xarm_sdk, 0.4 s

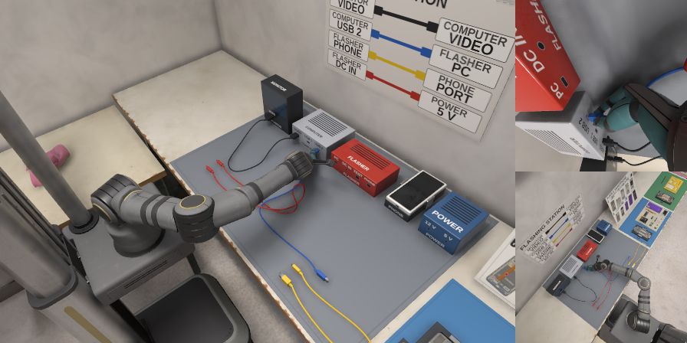R 638 -99 35, 86 52 -5, -14 14 -98, 0, tips 7 34 104, 13 47 106, 6 38 53. Base. Camera 73 -718 796, 35 62 -70, 81 -57 -11
arm.set_servo_cartesian([637.6, -99.0, 35.2, -92.8, 11.2, -59.5])
arm.set_gripper_position(0)
arm.move_thumb(7.1, 33.5, 103.6)
arm.move_index(13.4, 46.9, 106.2)
arm.move_middle(5.6, 38.0, 52.7)
base.move(0.0, 0.0, 0.0)

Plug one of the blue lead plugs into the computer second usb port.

arm.set_servo_cartesian([646.1, -98.4, 37.8, -92.3, 11.2, -59.8])
arm.set_gripper_position(3)
arm.move_thumb(16.0, 62.7, 88.2)
arm.move_index(20.7, 13.4, 86.1)
arm.move_middle(5.6, 37.4, 53.3)
base.move(0.2, 0.0, 0.0)
